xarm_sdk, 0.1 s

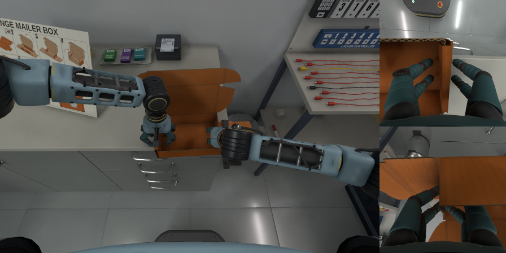R 463 -103 924, 60 3 -80, -5 100 1, 0, tips 18 -5 131, 19 8 131, -19 8 130, -19 -5 131. L 442 106 927, 0 9 -100, -6 99 9, 35, tips 19 26 131, 19 -26 131, -19 -26 131, -19 26 131. Base. Head 0 56. Camera 123 0 1485, 55 0 -83, 0 -100 0
right.set_servo_cartesian([462.9, -102.8, 924.0, 179.6, 37.2, -177.6])
right.set_gripper_position(0)
right.move_thumb(18.2, -5.3, 130.7)
right.move_index(18.6, 7.8, 130.6)
right.move_middle(-18.6, 8.5, 130.1)
right.move_ring(-18.6, -5.0, 130.6)
left.set_servo_cartesian([441.9, 105.9, 927.4, 174.8, 0.1, -176.6])
left.set_gripper_position(266)
left.move_thumb(18.6, 25.7, 130.9)
left.move_index(18.6, -25.5, 131.2)
left.move_middle(-18.6, -25.8, 130.8)
left.move_ring(-18.6, 25.5, 130.6)
base.move(0.0, 0.0, 0.0)
head.move(-0.2, 56.4)

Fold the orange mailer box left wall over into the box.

right.set_servo_cartesian([464.0, -104.1, 920.5, 179.8, 37.8, -177.5])
right.set_gripper_position(16)
right.move_thumb(18.2, -8.3, 130.7)
right.move_index(18.6, 11.9, 130.6)
right.move_middle(-18.6, 11.6, 130.1)
right.move_ring(-18.6, -8.1, 130.6)
left.set_servo_cartesian([442.3, 105.7, 927.2, 174.8, 0.0, -176.6])
left.set_gripper_position(269)
left.move_thumb(18.6, 25.5, 131.4)
left.move_index(18.6, -25.0, 131.0)
left.move_middle(-18.6, -25.3, 130.9)
left.move_ring(-18.6, 25.9, 130.6)
base.move(-0.1, 0.0, 0.0)
